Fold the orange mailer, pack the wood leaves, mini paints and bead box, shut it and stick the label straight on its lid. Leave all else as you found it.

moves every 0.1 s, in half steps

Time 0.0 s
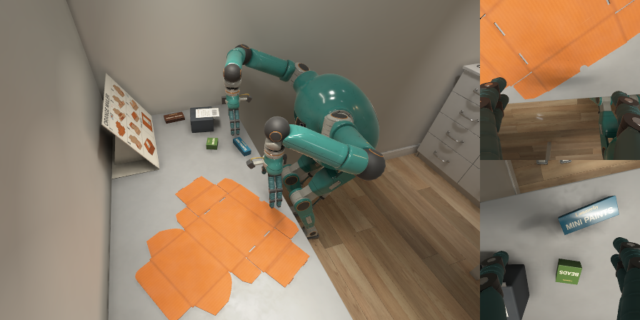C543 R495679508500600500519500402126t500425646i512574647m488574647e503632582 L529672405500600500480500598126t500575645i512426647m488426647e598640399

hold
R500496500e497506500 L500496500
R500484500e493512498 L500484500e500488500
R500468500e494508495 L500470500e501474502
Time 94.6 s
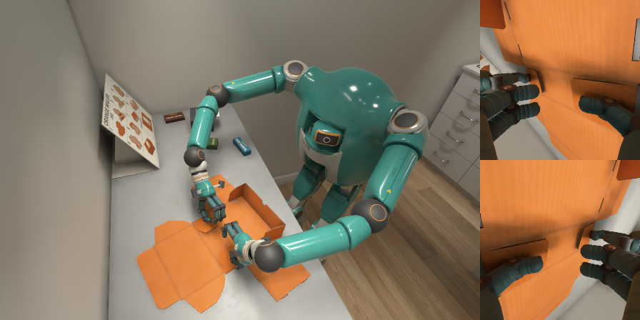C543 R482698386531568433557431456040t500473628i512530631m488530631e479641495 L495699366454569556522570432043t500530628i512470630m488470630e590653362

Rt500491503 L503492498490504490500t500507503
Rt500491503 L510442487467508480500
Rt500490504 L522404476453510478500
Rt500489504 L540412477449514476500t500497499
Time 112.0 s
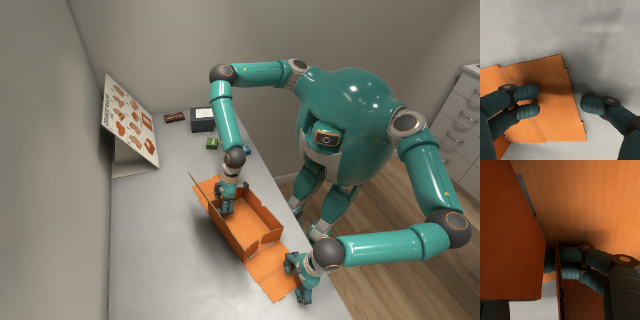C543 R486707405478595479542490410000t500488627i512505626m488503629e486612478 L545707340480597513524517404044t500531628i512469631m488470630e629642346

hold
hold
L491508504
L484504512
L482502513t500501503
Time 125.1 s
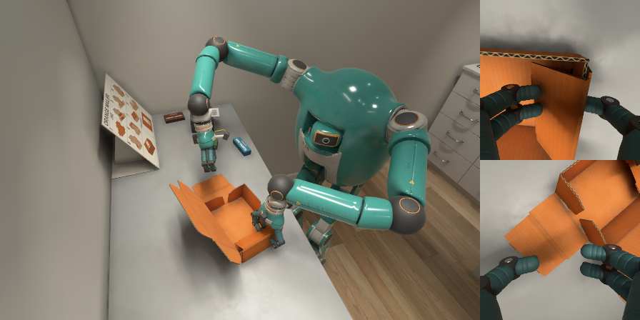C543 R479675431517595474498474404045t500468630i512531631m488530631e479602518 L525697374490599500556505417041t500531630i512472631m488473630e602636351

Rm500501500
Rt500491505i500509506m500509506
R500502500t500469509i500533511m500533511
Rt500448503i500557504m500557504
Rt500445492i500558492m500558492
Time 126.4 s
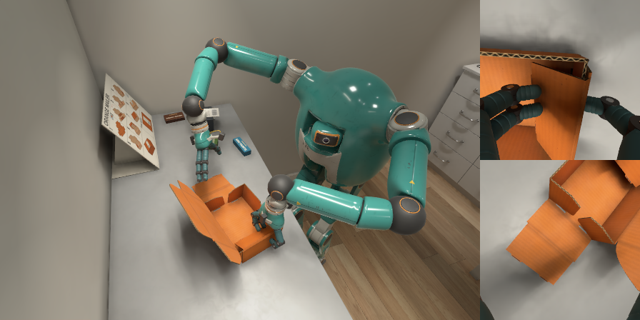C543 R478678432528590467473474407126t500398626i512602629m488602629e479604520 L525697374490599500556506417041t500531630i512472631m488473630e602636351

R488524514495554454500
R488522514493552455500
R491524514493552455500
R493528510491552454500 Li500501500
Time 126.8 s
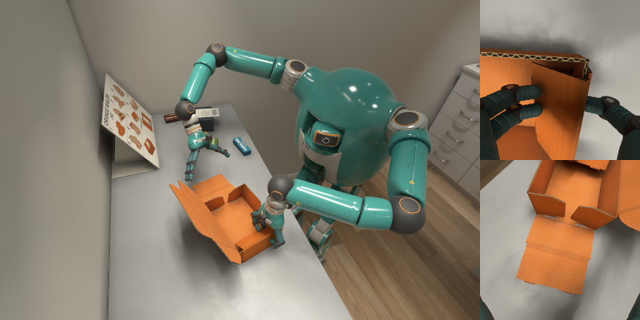C543 R476682434541576449432488427126t500398626i512602629m488602629e478612529 L525697374490599500556505417041t500531630i512472631m488473630e602636351

R501536502488546454500e500558540
R516552478477530457500e496586521
R529566458469516463500
R523548465476508478500
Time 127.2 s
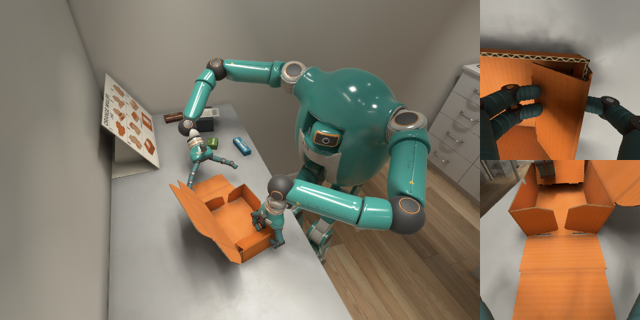C543 R479692430548555432418500443126t500398626i512602629m488602629e477629533 L525698374490599500556505417041t500531630i512472631m488473630e602636351

R509516486490504493500
hold
hold
hold
hold
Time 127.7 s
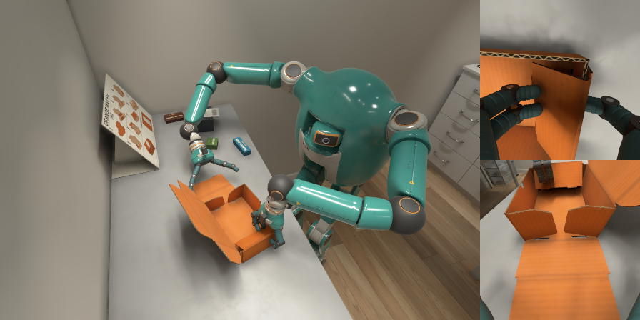C543 R481694428548550428417500444126t500398626i512602629m488602629e477633532 L525698374490599500556505417041t500531630i512472631m488473630e602636351

hold
R500498500
hold
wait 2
R513504480
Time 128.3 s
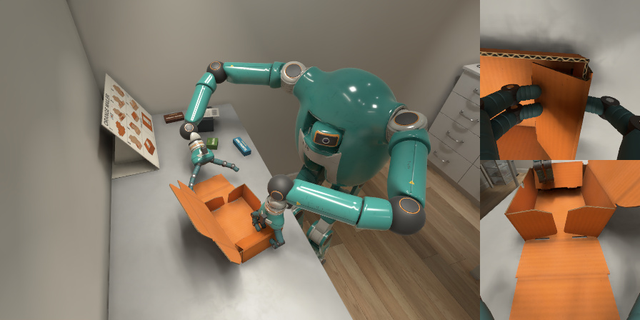C543 R481694428548550428417500444126t500398626i512602629m488602629e477632533 L525698374490599500556505417041t500531630i512472631m488473630e602636351

R525508461e497524477
R531510451e497532472
R531510451e497530470
R531512451e499532468
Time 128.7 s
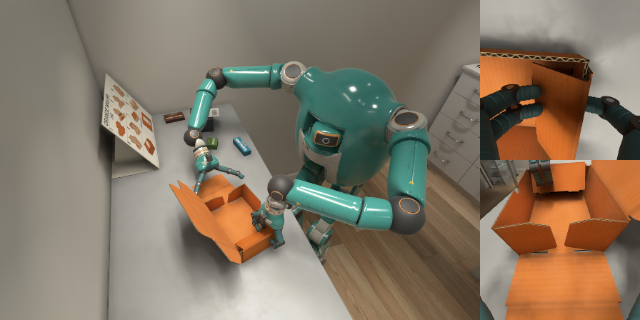C543 R486695420549550429417500444126t500398626i512602629m488602629e477638527 L525698374490599500556506417041t500531630i512472630m488473630e602636351

R529508453e503532470
R525506463e502526476
R516502475e500516483
R509502488
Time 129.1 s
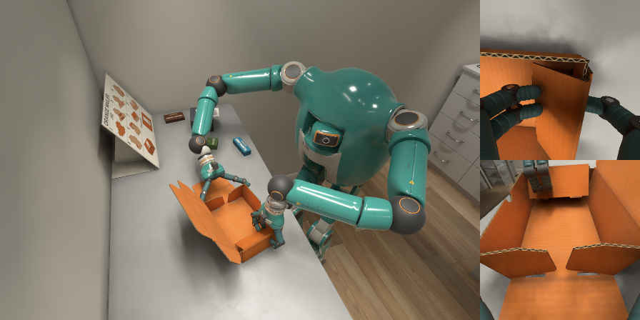C543 R492697410549550429417500444126t500398626i512602628m488602629e477643522 L525698374490599500556506417041t500531630i512472630m488473630e602636351

R504498495
R502498499
hold
hold
Rt500504503m500495503
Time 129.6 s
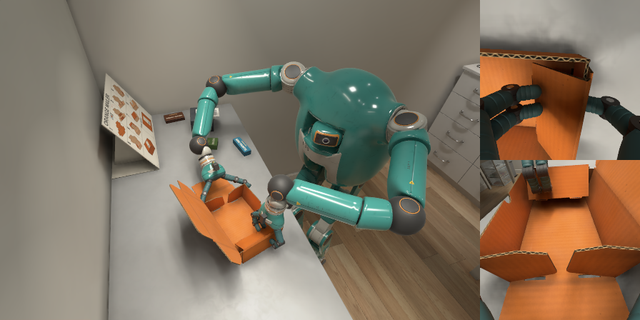C543 R492697410548550428417500444126t500398626i512603628m488602629e477643521 L525698374490599500556505417041t500531630i512472631m488473630e602636351

Rt500512510m500487508 Lt500499500
Rt500512510m500487508 Lt500501500i500499500m500499500
Rt500513510m500488508 Lt500502500i500498500m500497500
Rm500489507 Lt500504500i500496500m500496500
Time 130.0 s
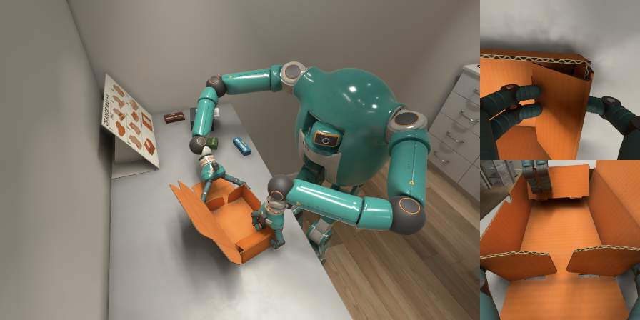C543 R492697410548550428417500444126t500409636i512603628m488590636e477643521 L525698374490599500556505417043t500532630i512471630m488472630e602636351

Rt500507504i500493506m500493504
Rt500515507i500487510m500485507
Rt500524508i500481512m500478508 Li500499500
Ri500485509 Lt500500501
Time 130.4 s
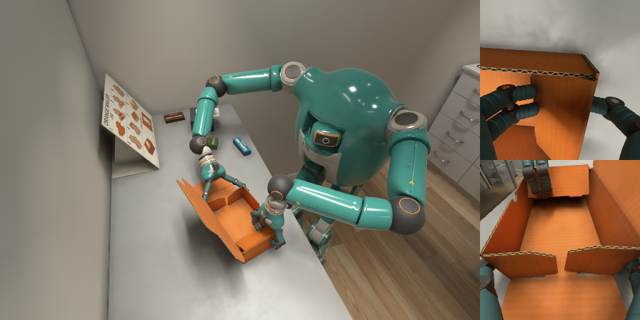C543 R493696410548550428417500444126t500419641i512592636m488584640e477643522 L525698374490599500556505417050t500536630i512468630m488469630e602636351

Rt500523508i500488506m500477508
Rt500524508i500484506m500474509
hold
Rt500525508m500475509 Lt500499500i500500501
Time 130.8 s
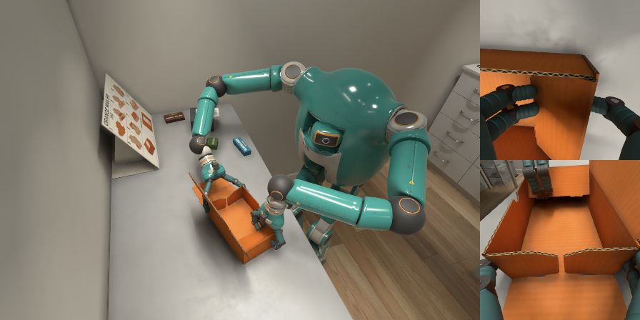C543 R492696410549550428417500444126t500420641i512584640m488582641e477643522 L525698374490599500556505417050t500536631i512468630m488469630e602636351

Rm500475509
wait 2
Lt500498499
Rt500524508i500488506
hold
Rt500522507i500488505m500476508 L498502501t500498500m500504500
Rt500520507m500478508 L498506507495500496500m500512500
Rt500518507i500489505m500479508 L496510511490500493500m500512500
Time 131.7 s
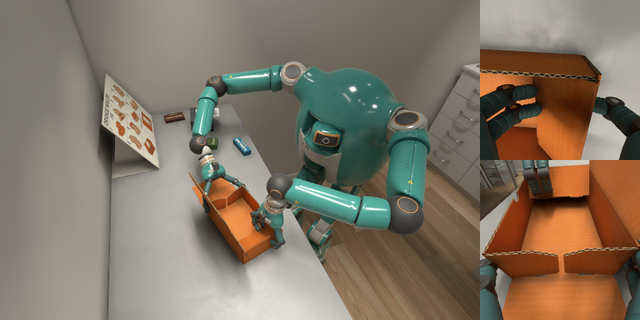C543 R492696410549550429417500444126t500420642i512583640m488582641e477643522 L525698374491600497556502417048t500536631i512468631m488474631e601636351

L499516508490500493500t500494499i500503499m500500499
Rt500520507i500489505 L501522504491500494500t500485496i500509497m500502497
L503524500494500495500t500478493i500514495m500506496
L501524502494500495500t500479493i500512496m500509497
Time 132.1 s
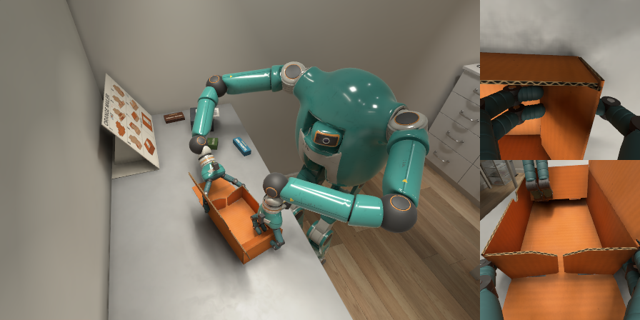C543 R492696410548551429417500444126t500419641i512583640m488582642e477643522 L526701373496599490557494418035t500529627i512476628m488478628e598637353

Rt500523508i500486506m500477508 L500524503494500495500t500481494i500511497m500511497
Ri500485507 L498524507494502495500t500484496i500509498m500509498
Ri500484507 L498520507t500485496i500507499m500508498
L498516507t500485496i500506499m500507499
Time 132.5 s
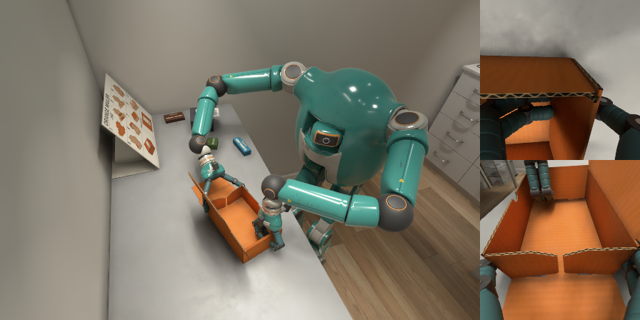C543 R492696411548550429417500444126t500419641i512582640m488581642e477643522 L527704372499599486556489418018t500522625i512486626m488487626e596637354

L498514507504502502500t500485496i500506499m500507499
L498512507508502504500t500485496i500506499m500507499
L496512508512500506500t500485496i500506499m500507498
Rt500522507i500483506m500478507 L498510507513500508500
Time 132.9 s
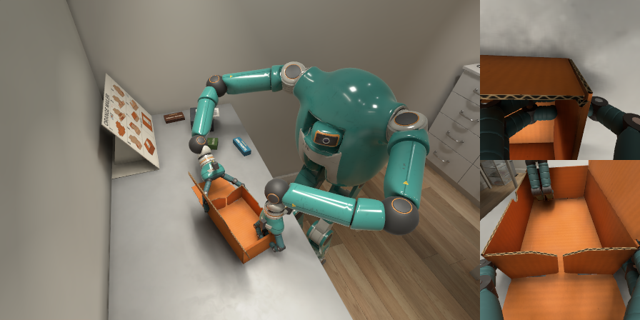C543 R492696411548550429417500444126t500419641i512582640m488581642e477643522 L527704371496599490557494418011t500518625i512490626m488490626e599638352

L498510507513502508500m500506498
Rt500521507m500479507 L499510506513502508500
L499510506510502507500
L498508504509500506500i500505497
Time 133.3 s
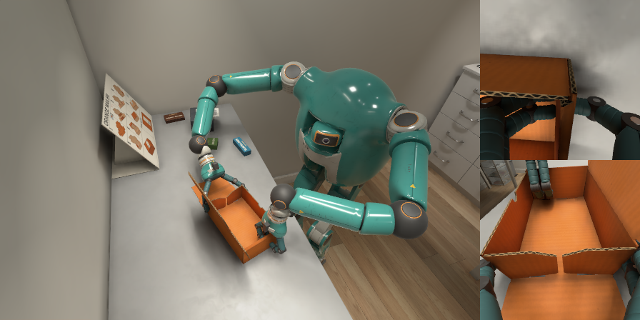C543 R492696410548550428417500444126t500418641i512581641m488581642e477643522 L528704371490599499556505417009t500515625i512489627m488490627e604639350

Rt500523508i500483507m500479507 L500508503508500504500m500507496
L500508503507500502500
L501508502t500487495i500508496m500510495
Li500510496m500512495
